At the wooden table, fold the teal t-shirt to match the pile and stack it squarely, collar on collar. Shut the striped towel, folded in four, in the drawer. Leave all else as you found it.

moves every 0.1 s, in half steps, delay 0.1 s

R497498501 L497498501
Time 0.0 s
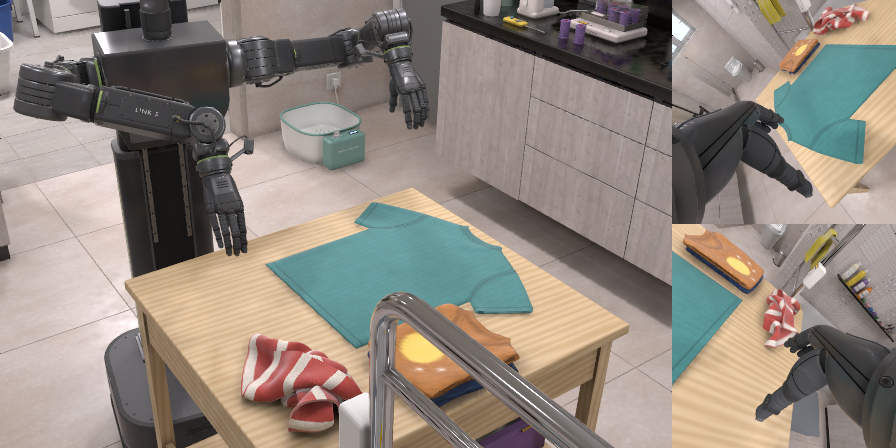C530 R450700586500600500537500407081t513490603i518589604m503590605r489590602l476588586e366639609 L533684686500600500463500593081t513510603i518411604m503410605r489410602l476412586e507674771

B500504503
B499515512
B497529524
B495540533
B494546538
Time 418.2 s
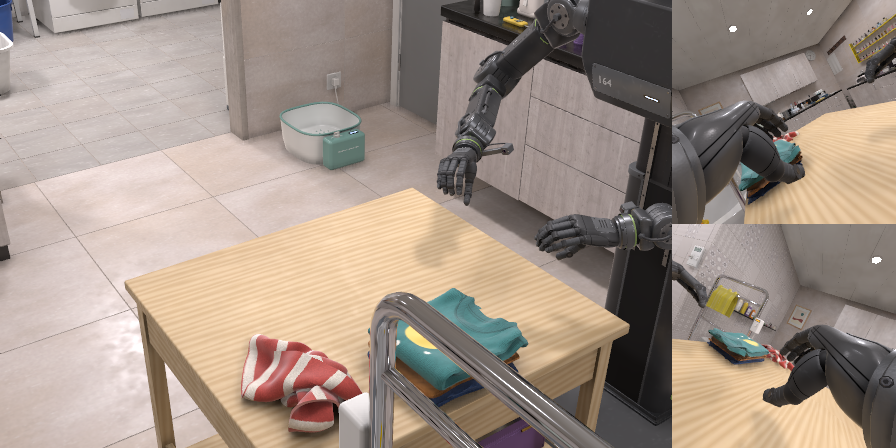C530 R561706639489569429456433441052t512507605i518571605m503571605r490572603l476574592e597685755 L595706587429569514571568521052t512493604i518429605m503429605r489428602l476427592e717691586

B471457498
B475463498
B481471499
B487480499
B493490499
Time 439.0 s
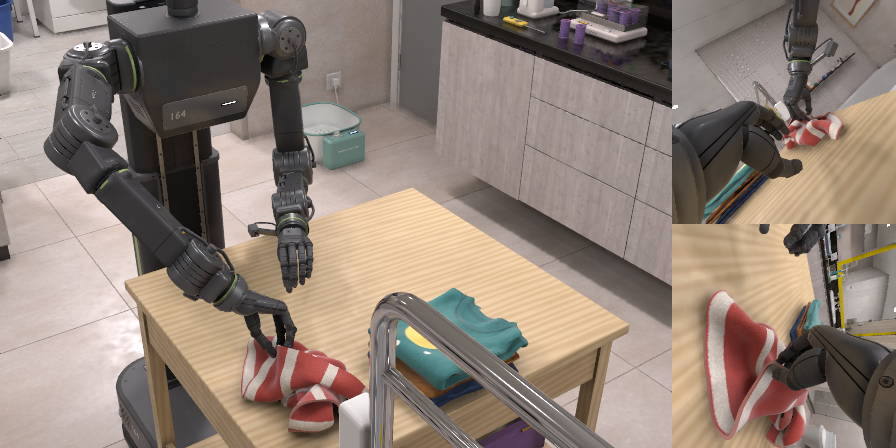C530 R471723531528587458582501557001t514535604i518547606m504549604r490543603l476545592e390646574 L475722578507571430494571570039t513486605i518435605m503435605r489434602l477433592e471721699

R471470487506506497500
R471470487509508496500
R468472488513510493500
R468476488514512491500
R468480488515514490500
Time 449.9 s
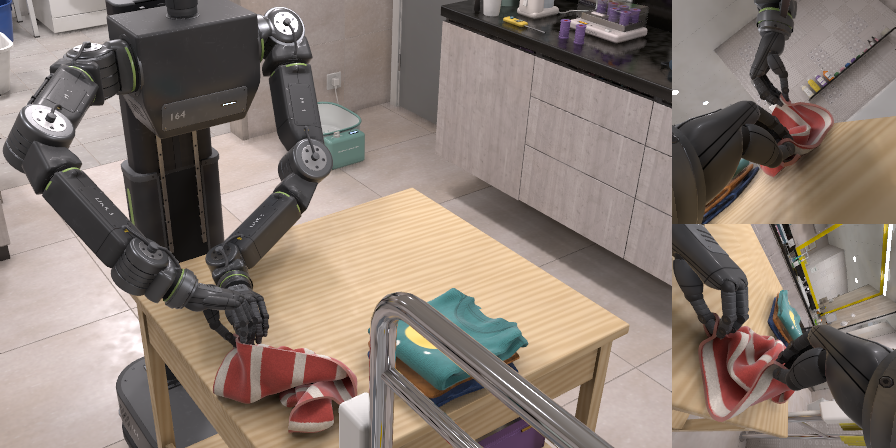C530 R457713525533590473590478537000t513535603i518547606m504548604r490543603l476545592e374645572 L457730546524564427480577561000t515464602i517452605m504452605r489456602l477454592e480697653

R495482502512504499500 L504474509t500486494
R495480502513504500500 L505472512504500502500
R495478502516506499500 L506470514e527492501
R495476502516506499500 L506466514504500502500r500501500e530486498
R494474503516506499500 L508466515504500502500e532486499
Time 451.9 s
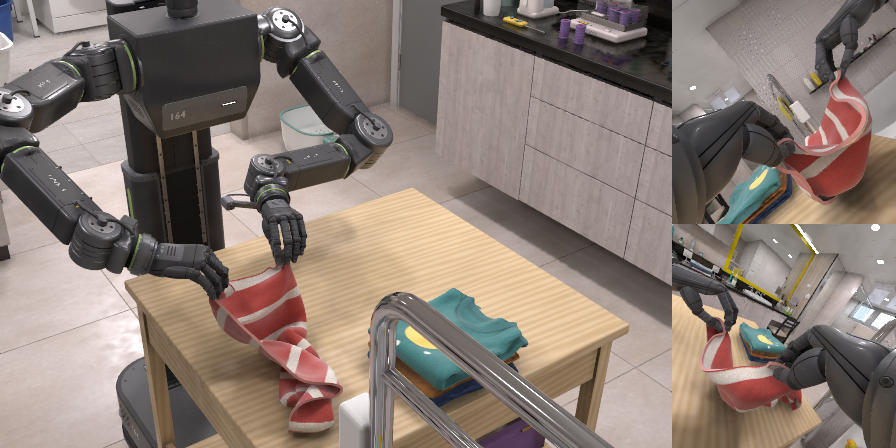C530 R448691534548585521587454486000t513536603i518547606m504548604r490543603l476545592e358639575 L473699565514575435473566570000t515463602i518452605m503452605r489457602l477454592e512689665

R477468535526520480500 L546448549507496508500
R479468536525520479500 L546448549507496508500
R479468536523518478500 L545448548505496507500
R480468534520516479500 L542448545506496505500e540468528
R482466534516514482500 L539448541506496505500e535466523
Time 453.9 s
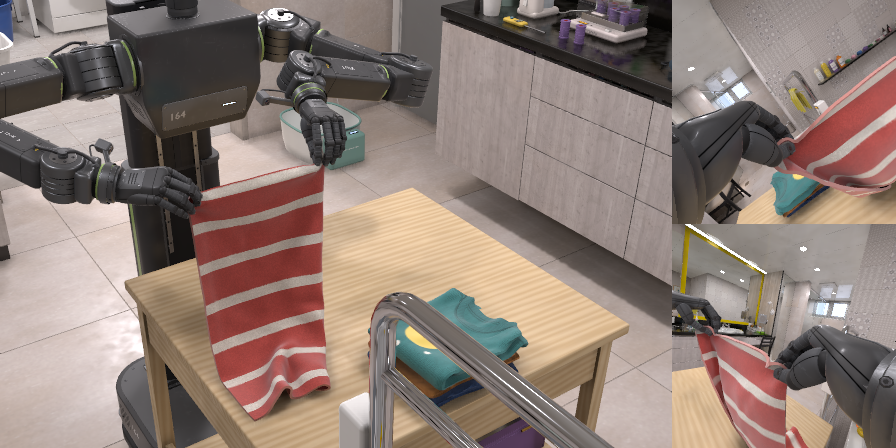C530 R439662552571564529569444455000t513536603i518547606m504549605r490543603l476545592e331636589 L490661585508583445463553576000t515463602i518452605m503452605r489457602l477454592e534659674

R498470508 L500470509502500501500e506460501
R498472508e499496502 L499472506e504464500
R499478506e499500502 L499478506e502470501
R500486504502500501500e500502500 Le502484501
hold
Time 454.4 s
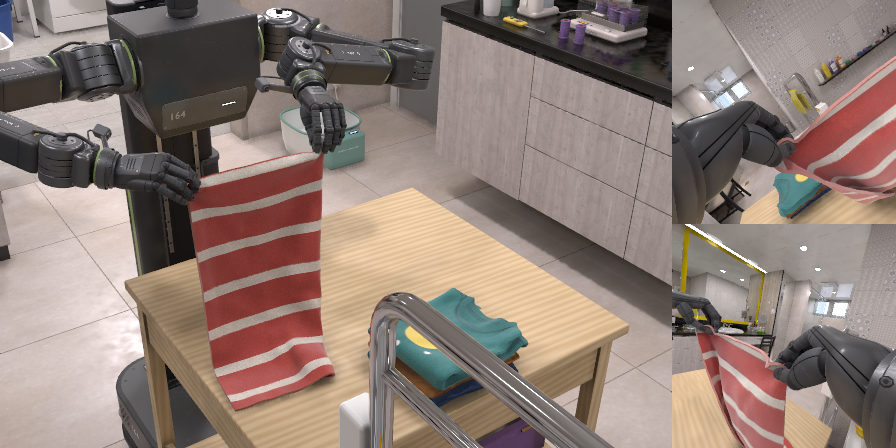C530 R439656553571565529570445454000t513536603i518547606m504549605r490543603l476545592e330634590 L489656586507584446463552577000t515463602i518452605m503452605r489457602l477454592e535650675

hold
hold
R498496504
hold
hold
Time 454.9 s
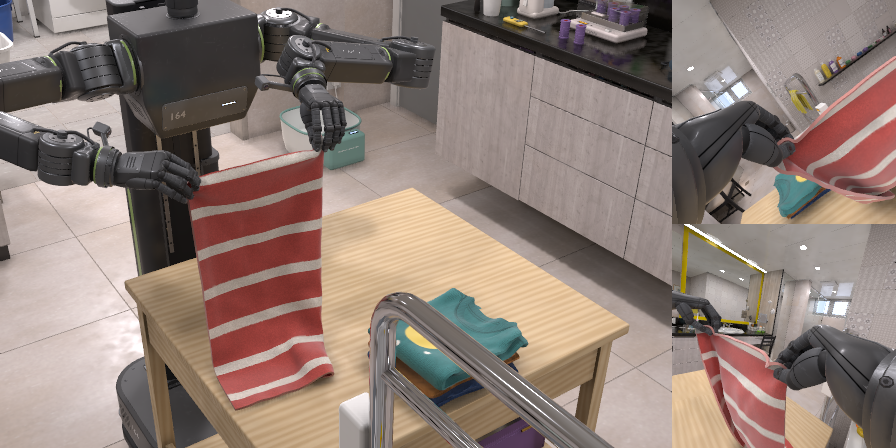C530 R439656553570564530570445454000t513536603i518547606m504549605r490543603l476545592e330634590 L489656586507584446463552577000t515463602i518452605m503452605r489457602l477454592e535650675

hold
R501496503 L501496503
R501488503e504488497 L501488503e500490500
R501474503e504474497 L501474503e500476500
R498458504e503458499 L501460503e501462503
R498444504e503448499 L500446504e500448500
R498434504e503444499 L502436505e500444500
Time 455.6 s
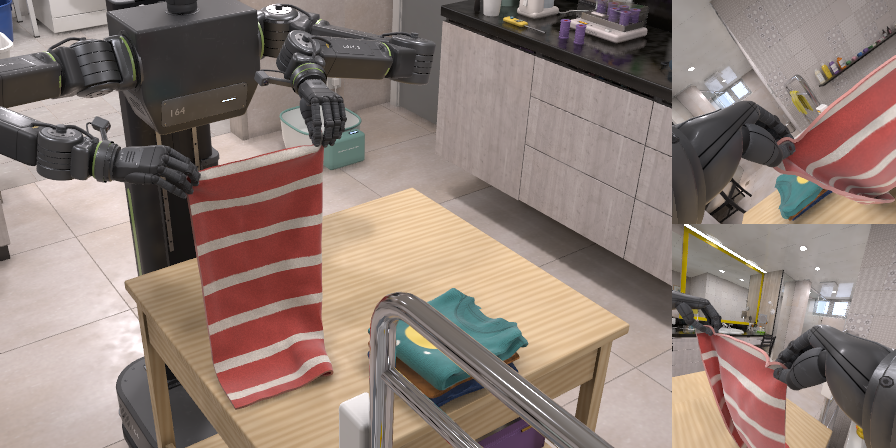C530 R439653553570564530570445454000t513536603i518547606m504549605r490543603l476545592e330631590 L489652586507584446463552577000t515463602i518452605m503452605r489457602l477454592e535646674

R500436504e503444499 L502436505e500444500
R501440503e503446499 L501440503e500446500
R501448503e504450497 L501448503e500450500
R499448502e504450497 L501448503e500450500
R498448504e501450498 L501450503e500452500
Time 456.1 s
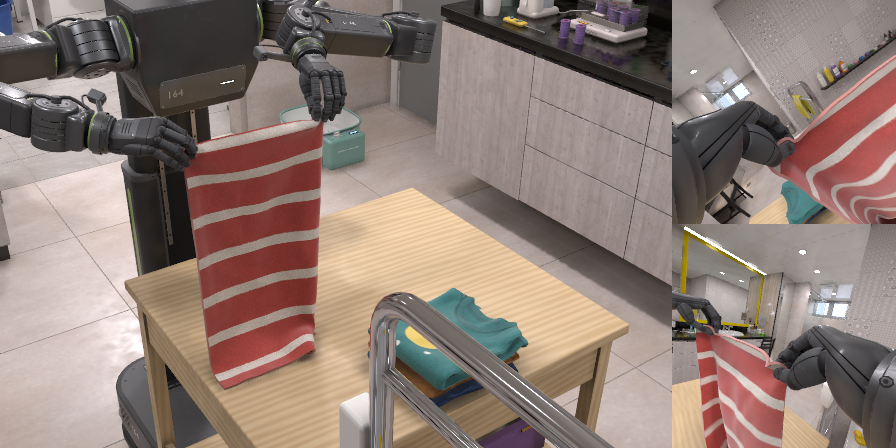C530 R439641553570565530570445454000t513536603i518547606m504549605r490543603l476545592e330621590 L489641586507584446463552577000t515463602i518452605m503452605r489457602l477454592e535635674

R498442504e501444498 L500442504e500446500
R500440504e503440499 L500440504e499444502
R500440504e504440497 L500440504e500442500
R501440503e504442497 L502442505e500442500
R499442502e504444497 L503444504e500446500
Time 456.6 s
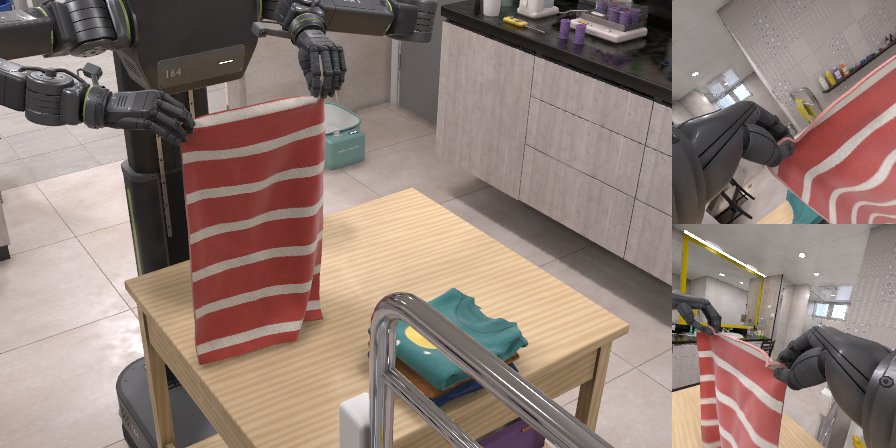C530 R439630553570564530570445454000t513536603i518547606m504549605r490543603l476545592e330610590 L489630586507584446463552577000t515463602i518452605m503452605r489457602l477454592e535625674

R499446502e504446497 L501446503e500448500
R498446504e503446499 L501446503e499448502
R500446504e503446499 L500446504e499448502
R500446504e503448499 L500446504e499450502
R500450504e504450497 L502450505e500450500
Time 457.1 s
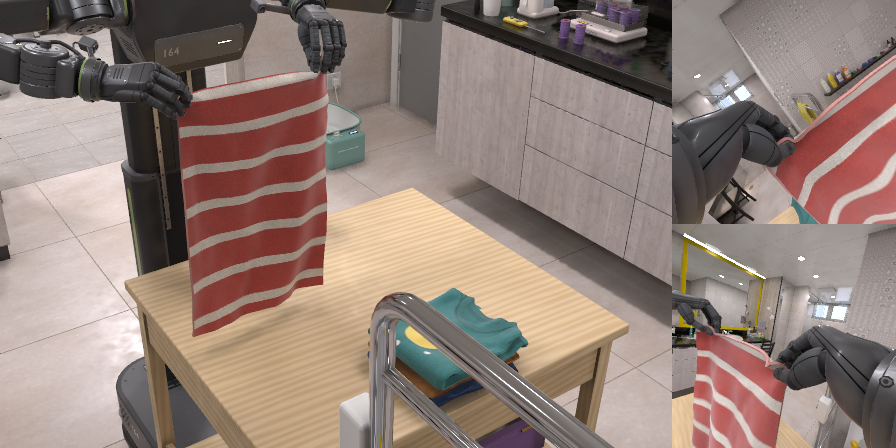C530 R439619553570564530570445454000t513536603i518547606m504549605r490543603l476545592e330599590 L489619586507584446463552577000t515463602i518452605m503452605r489457602l477454592e535614674

R500458504e504454497 L502460505e501456503
R499472502e504466497 L501474503e501468503
L501486503
hold
hold
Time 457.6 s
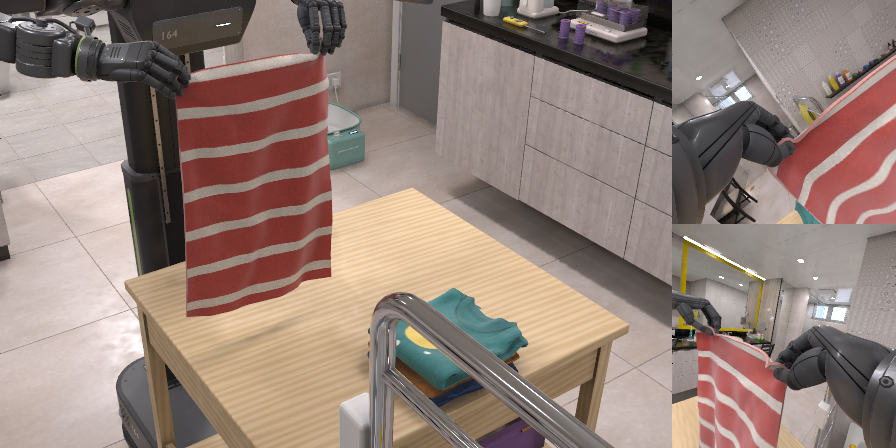C530 R439612553570565530570445454000t513536603i518547606m504549605r490543603l476545592e330591590 L489612586507584446463552577000t515463602i518452605m503452605r489457602l477454592e535606675

R500496504
R500496504
hold
hold
hold
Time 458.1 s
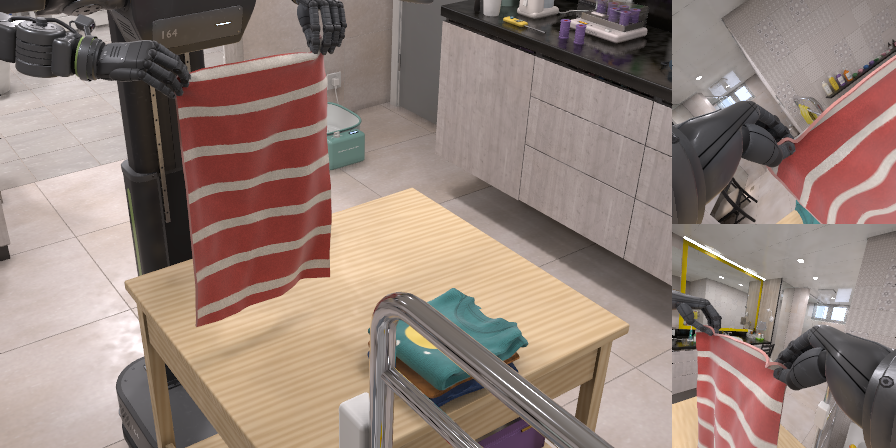C530 R439612553570565530570445454000t513536603i518547606m504549605r490543603l476545592e330591590 L489612586507584446463552577000t515463602i518452605m503452605r489457602l477454592e535606675

hold
hold
hold
hold
hold
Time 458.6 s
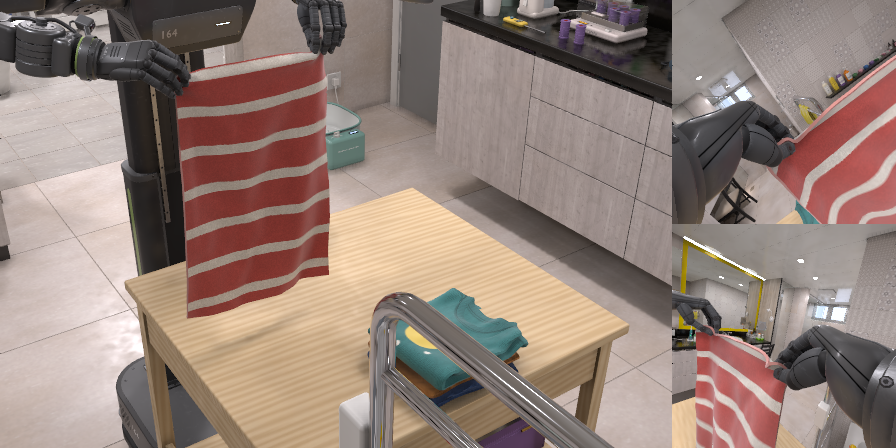C530 R439612553570564530570445454000t513536603i518547606m504549605r490543603l476545592e330591590 L489612586507584446463552577000t515463602i518452605m503452605r489457602l477454592e535606675

hold
hold
hold
hold
hold
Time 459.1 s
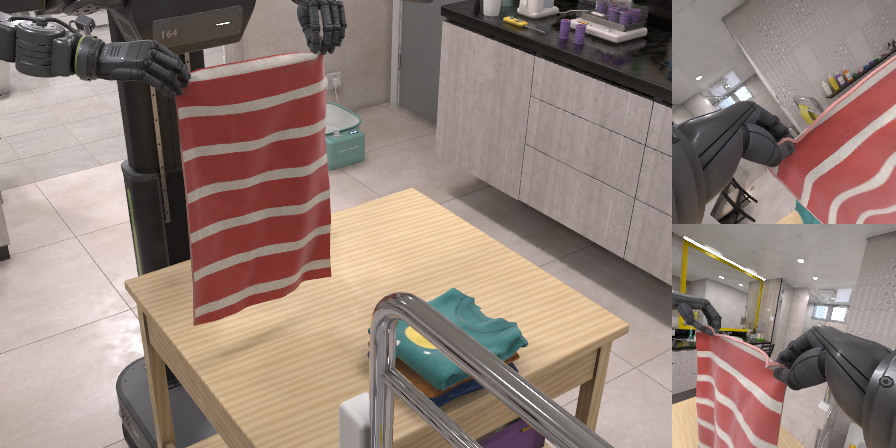C530 R439612553570564530570445454000t513536603i518547606m504549605r490543603l476545592e330591590 L489612586507584446463552577000t515463602i518452605m503452605r489457602l477454592e535606675

hold
hold
hold
hold
hold
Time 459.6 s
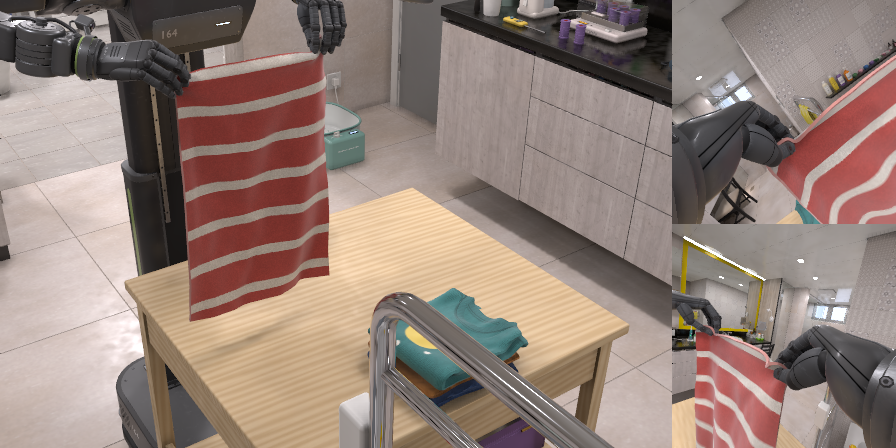C530 R439612553570564530570445454000t513536603i518547606m504549605r490543603l476545592e330591590 L489612586507584446463552577000t515463602i518452605m503452605r489457602l477454592e535606675

hold
hold
hold
hold
hold
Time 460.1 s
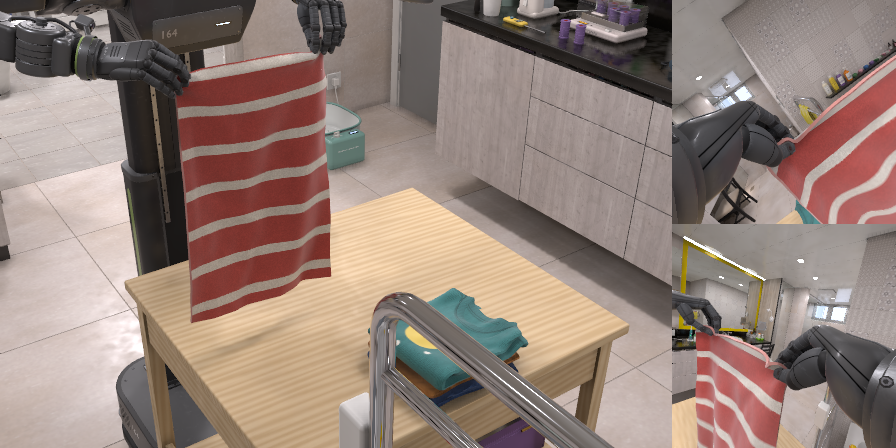C530 R439612553570564530570445454000t513536603i518547606m504549605r490543603l476545592e330591590 L489612586507584446463552577000t515463602i518452605m503452605r489457602l477454592e535606675

hold
hold
hold
B496502500
B487506500
B475512499
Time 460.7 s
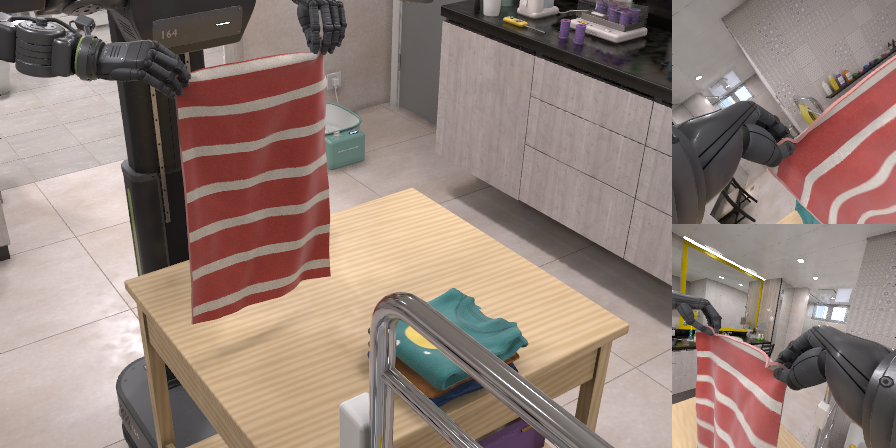C530 R439612553570564530570445454000t513536603i518547606m504549605r490543603l476545592e330591590 L489612586507584446463552577000t515463602i518452605m503452605r489457602l477454592e535606675

B464517499
B455521499
B448524499
B445525499
B444526499
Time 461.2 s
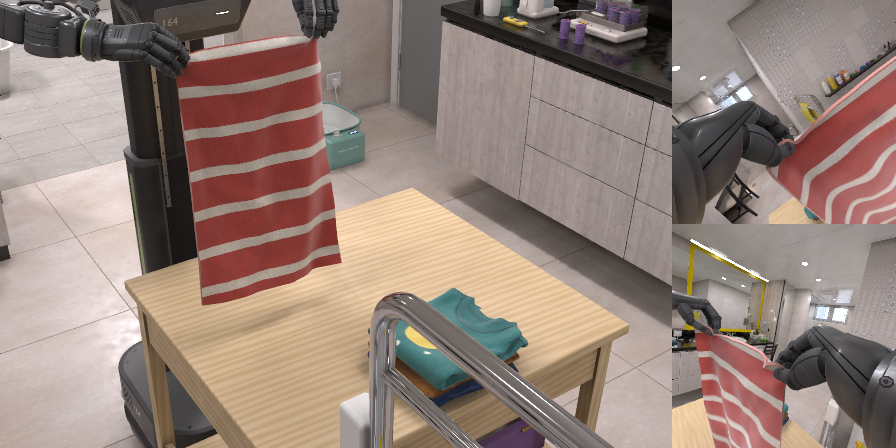C530 R435612577571564529569445454000t513536603i518547606m504549605r490543603l476545592e326591614 L486612610507584446463553577000t515463602i518452605m503452605r489457602l477454592e532605698

B446525499
B451523499
B459519499
B468515499
B479510500
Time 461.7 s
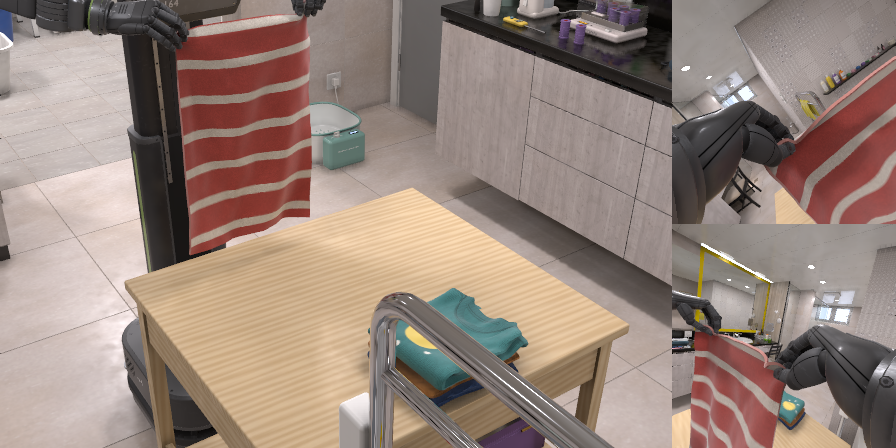C530 R430612607571565529569445454000t513536603i518547606m504549605r490543603l476545592e322591644 L481612640507584446463553577000t515463602i518452605m503452605r489457602l477454592e527606727

hold
hold
hold
hold
hold
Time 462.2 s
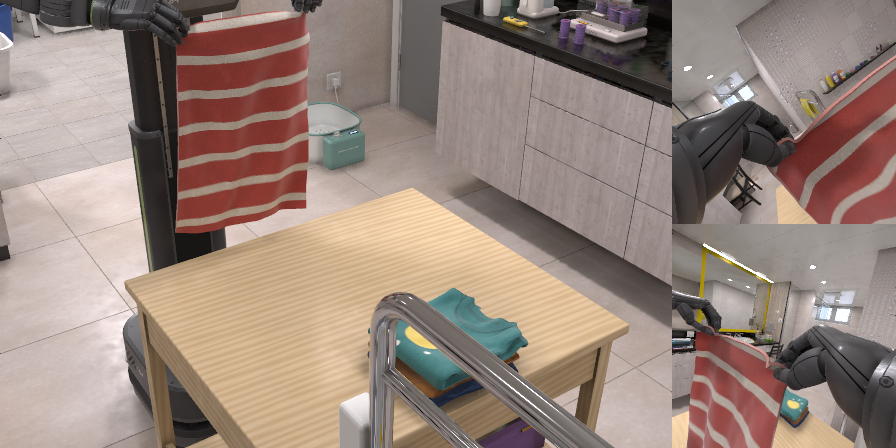C530 R430612611571565529569445453000t513536603i518547606m504549605r490543603l476545592e321591649 L480612644507584446463552577000t515463602i518452605m503452605r489457602l477454592e526606733

hold
hold
hold
hold
hold
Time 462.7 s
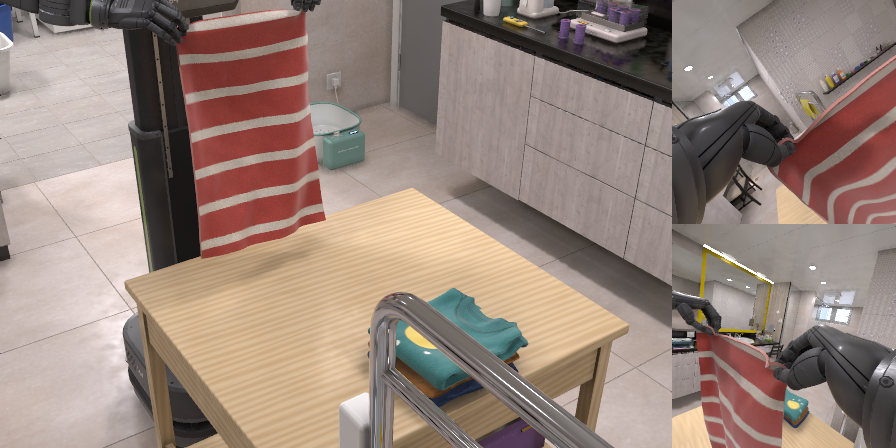C530 R429612612571565529569445453000t513536603i518547606m504549605r490543603l476545592e321591650 L480612645507584446463552577000t515463602i518452605m503452605r489457602l477454592e526606733

hold
hold
hold
hold
hold
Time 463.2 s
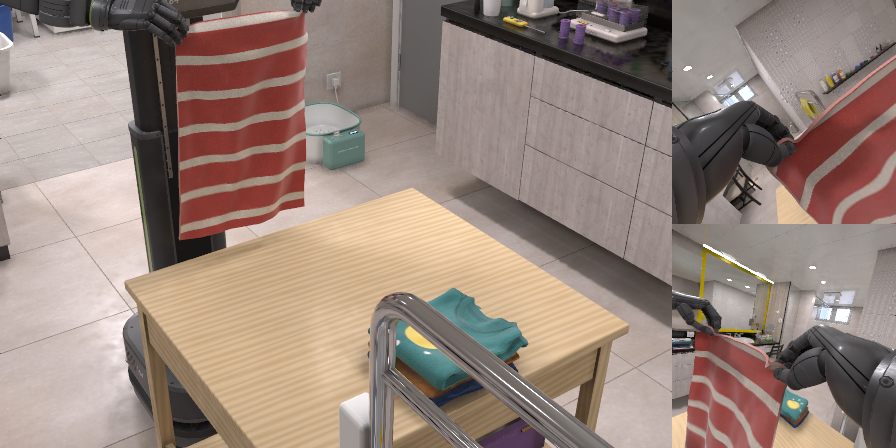C530 R429612612571564529569445453000t513536603i518547606m504549605r490543603l476545592e321591650 L480612645507584446463552577000t515463602i518452605m503452605r489457602l477454592e526606733

R501498503
hold
L500498504
hold
hold
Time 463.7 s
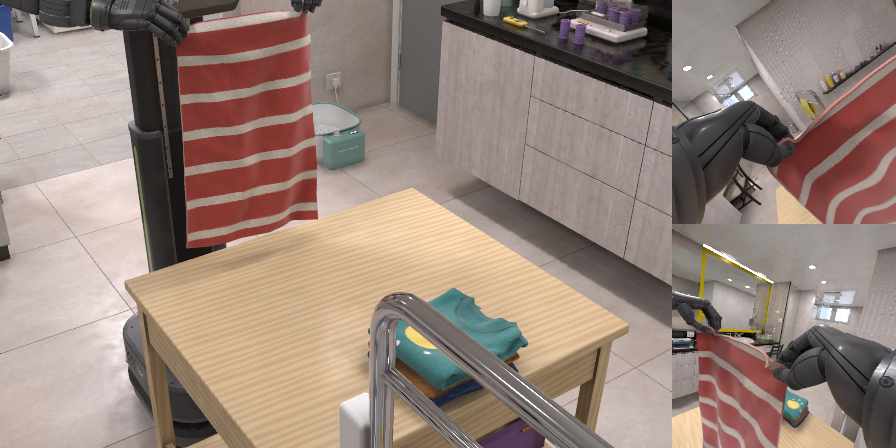C530 R429612612571564529569445453000t513536603i518547606m504549605r490543603l476545592e321591650 L480612645507584446463552577000t515463602i518452605m503452605r489457602l477454592e526606733

hold
hold
hold
hold
hold
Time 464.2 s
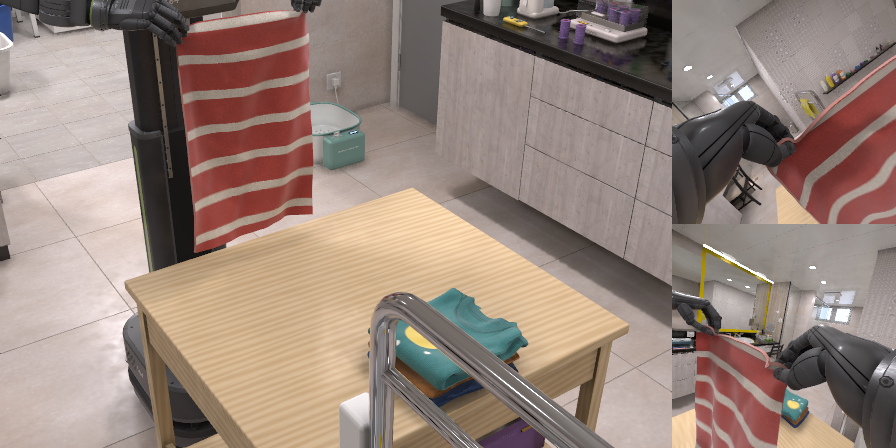C530 R429612612571564529569445453000t513536603i518547606m504549605r490543603l476545592e321591650 L480612645507584446463552577000t515463602i518452605m503452605r489457602l477454592e526606733

hold
hold
hold
hold
hold
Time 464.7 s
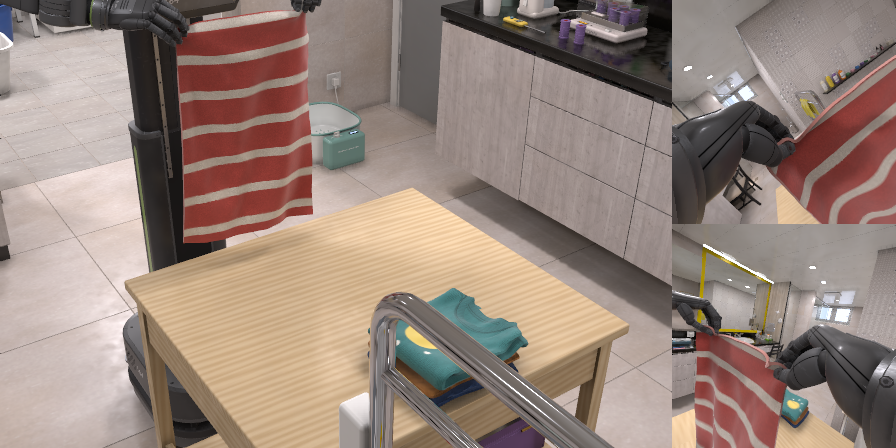C530 R429612612571564529569445453000t513536603i518547606m504549605r490543603l476545592e321591650 L480612645507584446463552577000t515463602i518452605m503452605r489457602l477454592e526606733

hold
hold
hold
hold
hold
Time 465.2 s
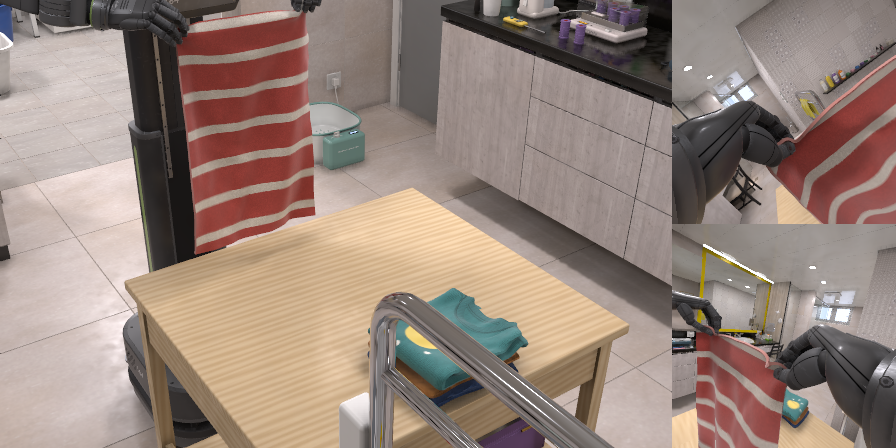C530 R429612612571564529569445453000t513536603i518547606m504549605r490543603l476545592e321591650 L480612645507584446463552577000t515463602i518452605m503452605r489457602l477454592e526606733

hold
hold
hold
hold
hold
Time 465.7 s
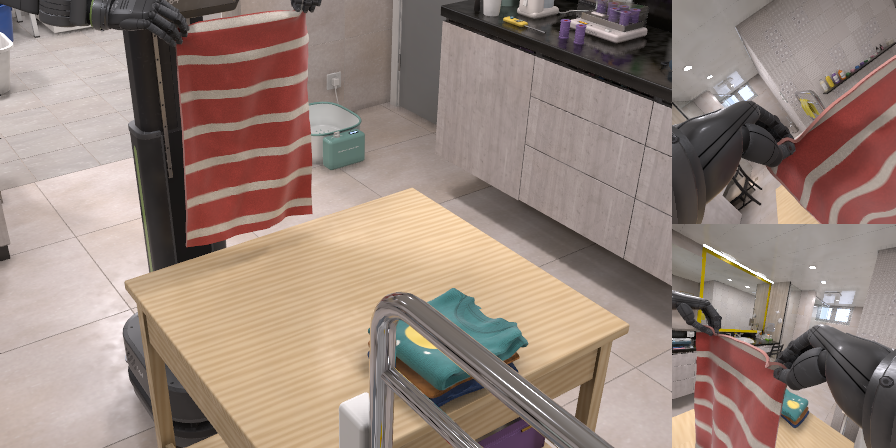C530 R429612612571564529569445453000t513536603i518547606m504549605r490543603l476545592e321591650 L480612645507584446463552577000t515463602i518452605m503452605r489457602l477454592e526606733

hold
hold
hold
hold
hold
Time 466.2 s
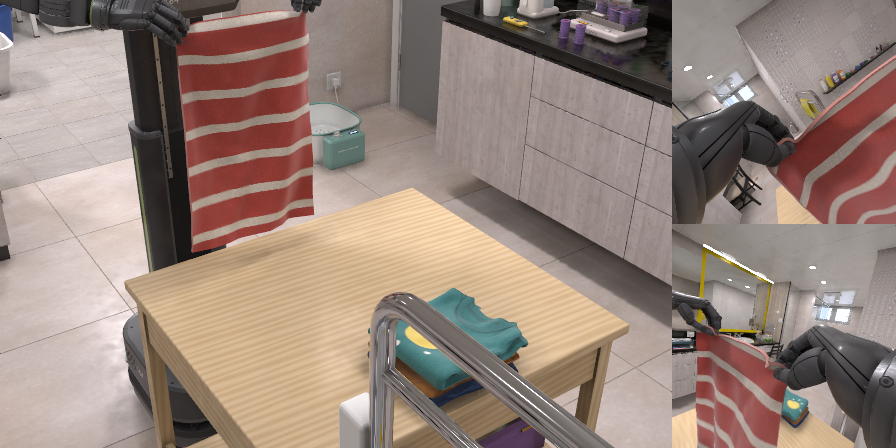C530 R429612612571564529569445453000t513536603i518547606m504549605r490543603l476545592e321591650 L480612645507584446463552577000t515463602i518452605m503452605r489457602l477454592e526606733

hold
hold
hold
hold
hold
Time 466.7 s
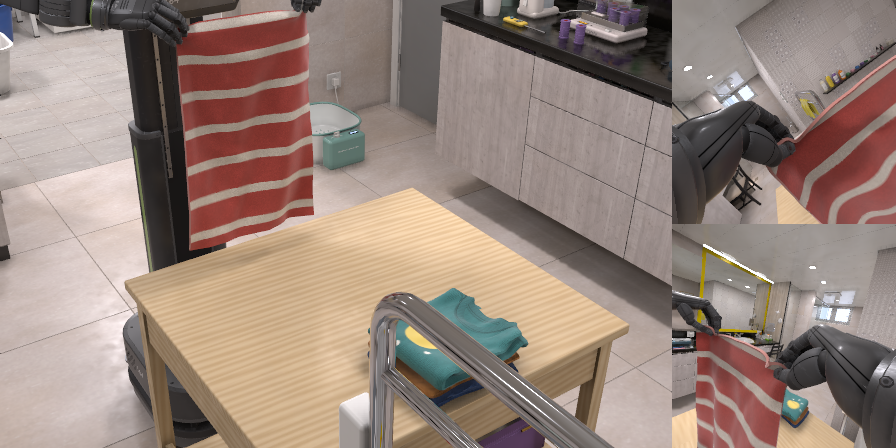C530 R429612612571564529569445453000t513536603i518547606m504549605r490543603l476545592e321591650 L480612645507584446463552577000t515463602i518452605m503452605r489457602l477454592e526606733

hold
hold
hold
hold
hold
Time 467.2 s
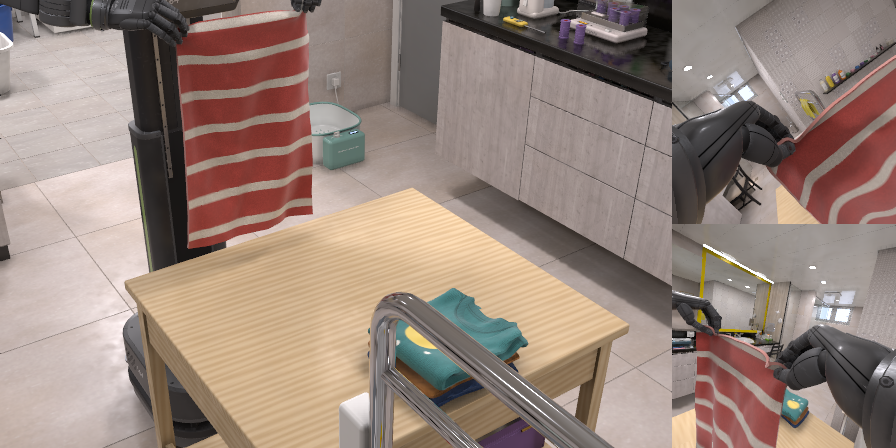C530 R429612612571564529569445453000t513536603i518547606m504549605r490543603l476545592e321591650 L480612645507584446463552577000t515463602i518452605m503452605r489457602l477454592e526606733

hold
hold
hold
hold
hold
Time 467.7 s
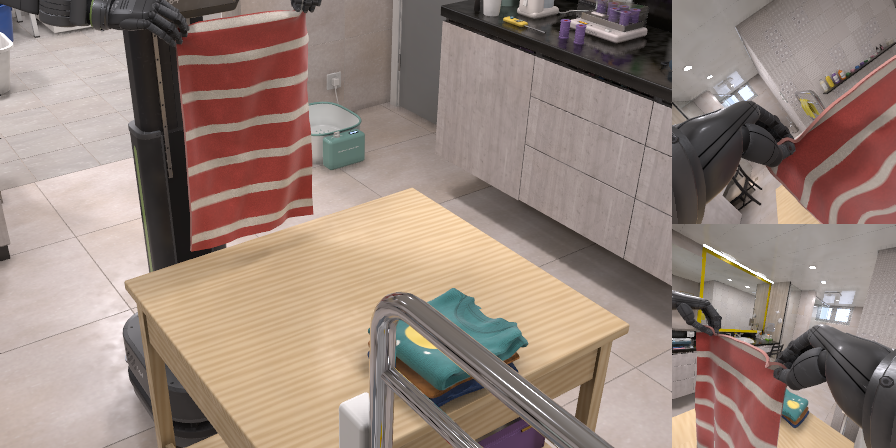C530 R429612612571564529569445453000t513536603i518547606m504549605r490543603l476545592e321591650 L480612645507584446463552577000t515463602i518452605m503452605r489457602l477454592e526606733

hold
hold
hold
hold
hold
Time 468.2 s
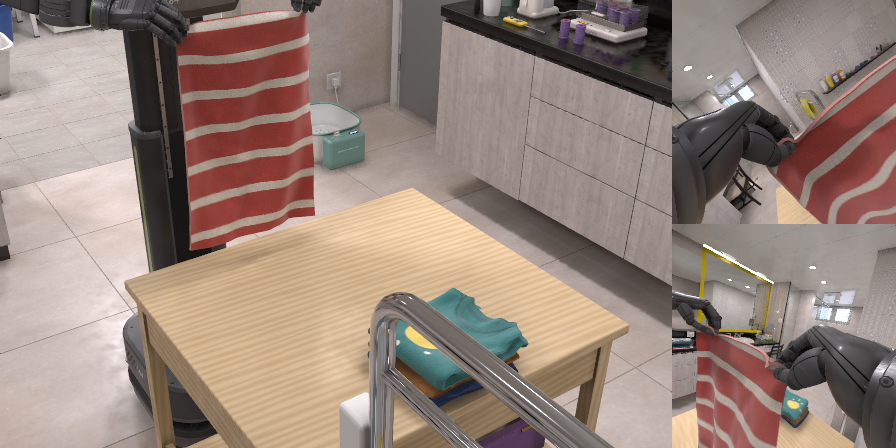C530 R429612612571564529569445453000t513536603i518547606m504549605r490543603l476545592e321591650 L480612645507584446463552577000t515463602i518452605m503452605r489457602l477454592e526606733

hold
hold
hold
R503500506 L505500507
R506502510 L508502511e505488512
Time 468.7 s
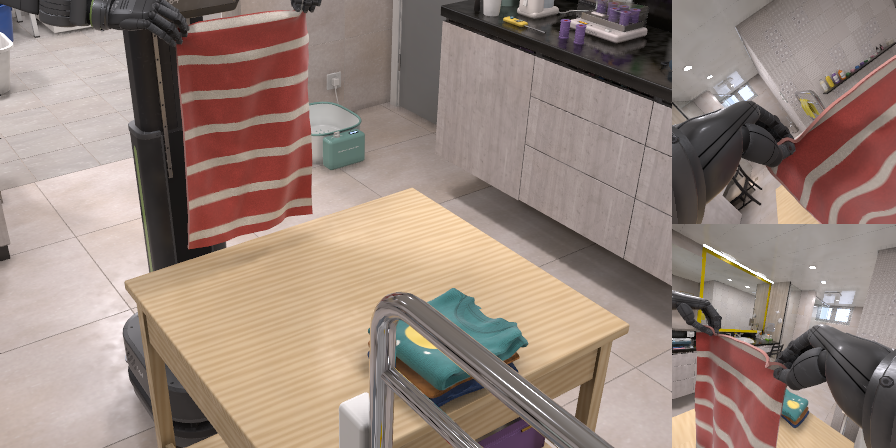C530 R429612612571564529569445453000t513536603i518547606m504549605r490543603l476545592e321591650 L480612645507584446463552577000t515463602i518452605m503452605r489457602l477454592e526606733

R510504515 L512506515502500501500e511482522
R514506516 L516506517e512484524
R517510520 L520510522504500502500e512486529
R520510522 L522510523504500502500e513484532
R524512524 L525512526504500502500e513480536
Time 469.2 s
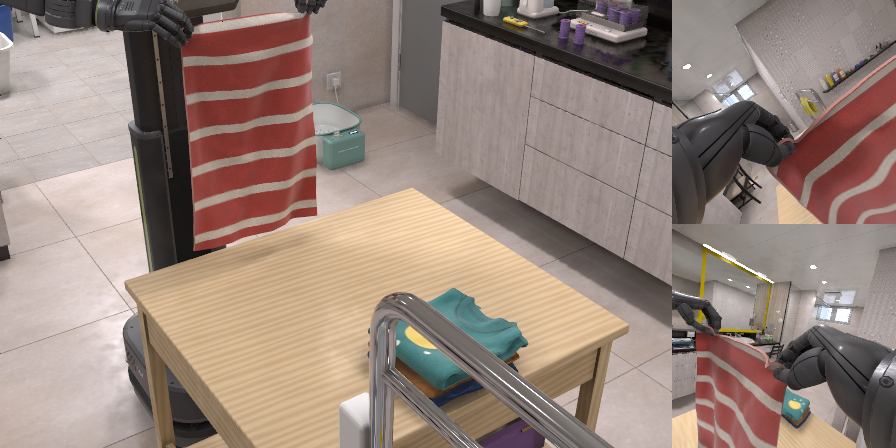C530 R432613614571564529569445453000t513536603i518547606m504549605r490543603l476545592e321591649 L482613647507584447463551577000t515463602i518452605m503452605r489457602l477454592e528603737

R525512525 L528514528504498505500e516486542
R526514527502498501500 L530514529
R528514528 L530514529504500505500
R528514528 L530516529505500503500
R528514528 L532516530505500503500
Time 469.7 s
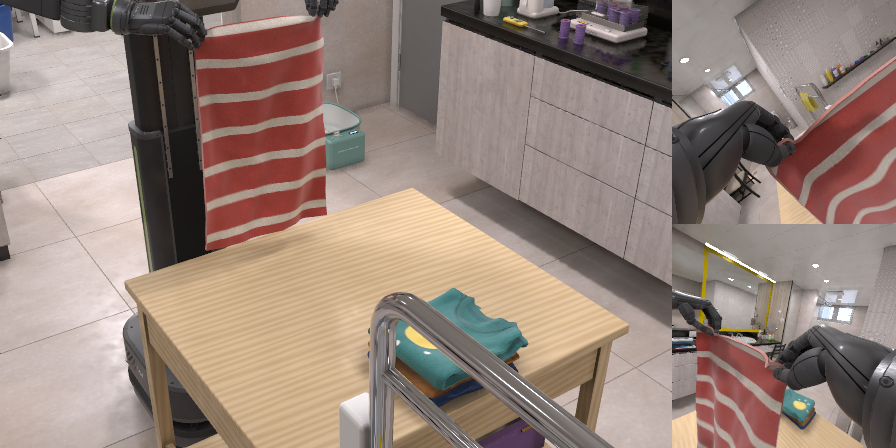C530 R437616618570565530570446453000t513536603i518547606m504549605r490543603l476545592e324591647 L487616652505586449462549578000t515463602i518452605m503452605r489457602l477454592e531601745

R526514527 L530516529
R525514526 L530514529504498502500
R523514526 L526512527504498502500
R523512526499500502500 L525512526505498503500
R520512522 L521512525t500486494
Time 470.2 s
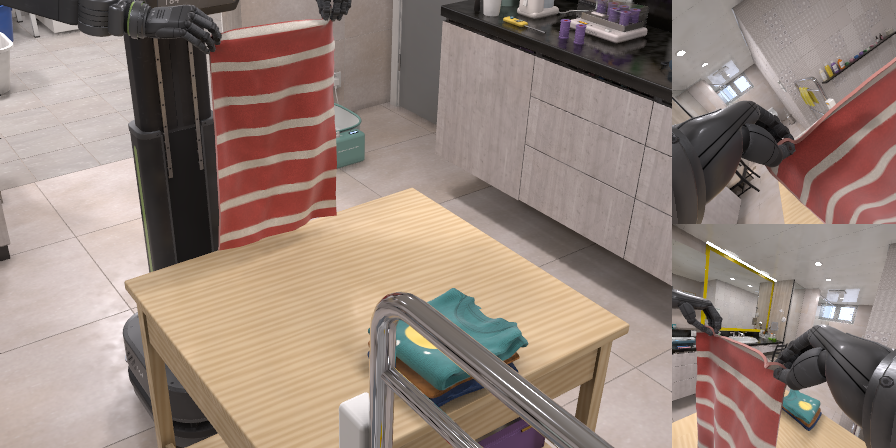C530 R442620623570565530570446453000t513536603i518547606m504549605r490543603l476545592e326592645 L493619657504587451460546580000t515463602i518452605m503452605r489457602l477454592e533603753

R519510519 L520510522504500502500
R514508516 L518508518
R511506513 L515506515502500501500l500501500
R508508506502500501500 L511508508502500501500
R507510499 L509510500
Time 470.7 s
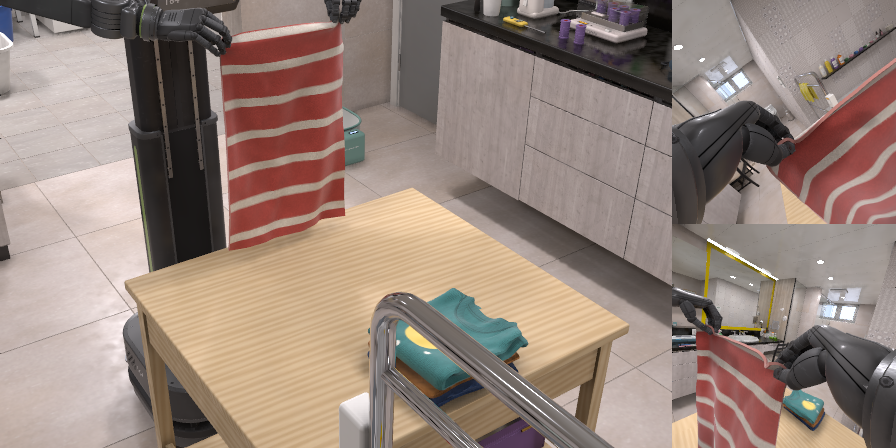C530 R446622627570565530570446454000t513536603i518547606m504549605r490543603l476545592e329593644 L497622660503588453460544581000t515463603i518452605m503452605r489457602l477455592e534603759

R506514492502500501500 L508514493504500502500i498511496
R507518488502500501500 L508518489
R508520484502500501500 L510522485i499511496
R511522483504500502500 L513524484504500502500m500505498
R513524480 L514526482
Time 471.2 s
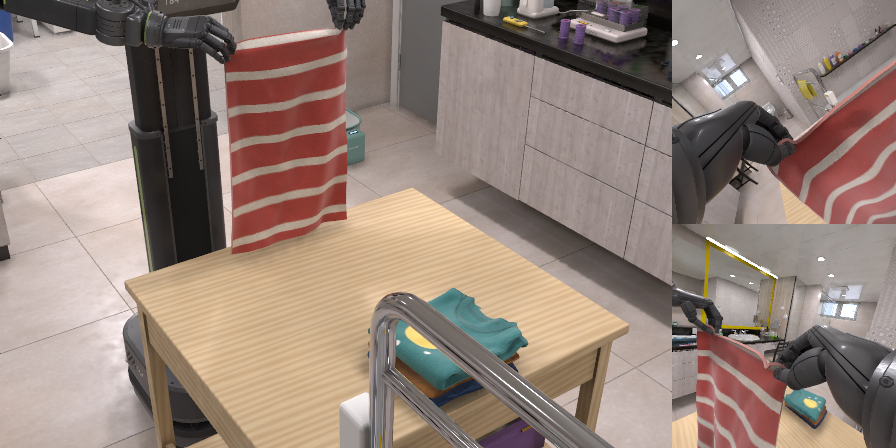C530 R448625625569565531571447453000t513536603i518547606m504549605r490543603l476545592e331595642 L499625659502589455460542581000t514463603i517452605m503452605r489457602l477455592e534605759

R514526478504502502500 L516528479503500504500
R516530474 L517530475t500485493m501505498
R517530473504500502500 L518530474502498501500r500501500
R519532469 L520532470502498501500
R521534468501500503500 L521534468504500502500
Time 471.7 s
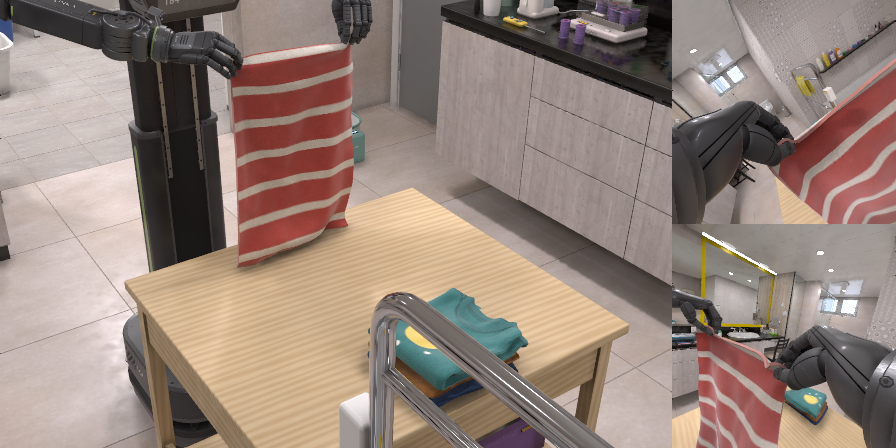C530 R451631620568565533572450452000t513536603i518547606m504549605r490543603l476545592e336598639 L502631654500590457459539582000t515463603i518452605m504453605r489457602l477455592e533607757

R522534466501502503500 L524534467
R523534465503502504500 L525534466502500501500
R523534465 L525536466502500501500
R523536465 L525538466
R523538465504500502500 L524538463504500502500
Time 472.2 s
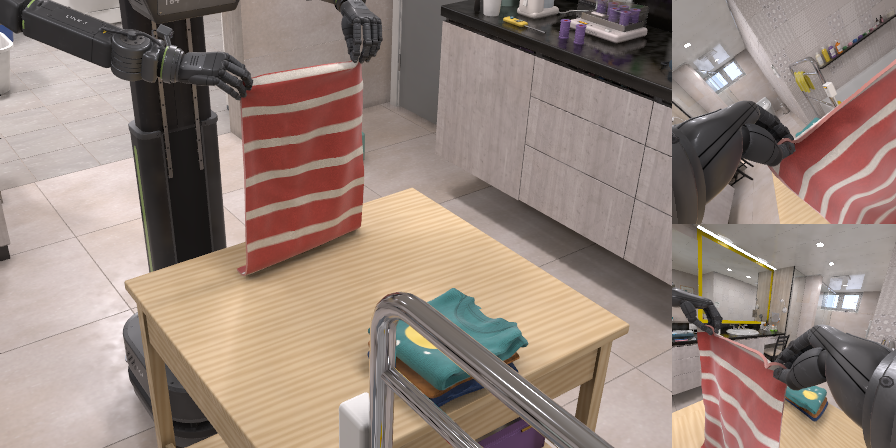C530 R456638613567566534572452451000t513536603i518547606m504549605r490543603l476545592e343602636 L507638647499591459458537583000t515463603i518452605m504453605r489458602l477455592e532610753

R521538464 L524536463
R521538464504502502500 L524536463504498502500
R523536465504502502500 L525536466504498502500
R523536465 L524536467
R522534466 L524536467502500501500e491506470
